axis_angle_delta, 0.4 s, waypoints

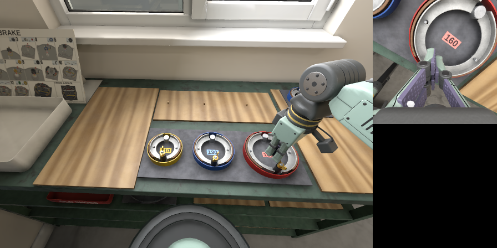R 497 -246 83, 0 0 -100, 57 -82 0, 0. Base. Camera 235 3 493, 67 3 -74, 4 -100 0

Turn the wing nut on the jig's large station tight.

position: -1.9 -3.6 0.0; rotation: -0.27 -0.94 -0.20 0.1
base: 0.0 0.0 0.0
